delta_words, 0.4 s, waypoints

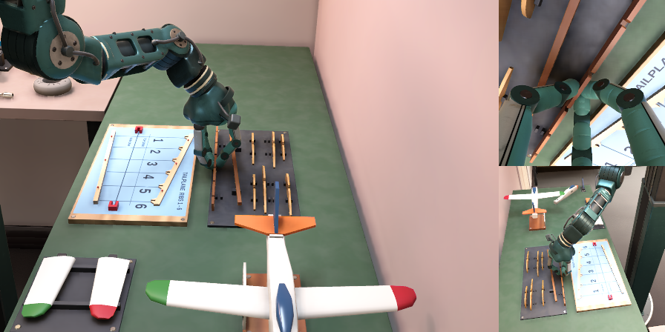R -49 581 1057, 6 100 1, -100 6 -2, 0, tips 0 -11 152, 6 3 151, -6 3 151. Base. Camera 598, 2 49 87, 100 -4 0

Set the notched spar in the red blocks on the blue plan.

R left 2 up 25 near 1 tipaway 0 open 23t500523486i474484478m524484479 B500500500
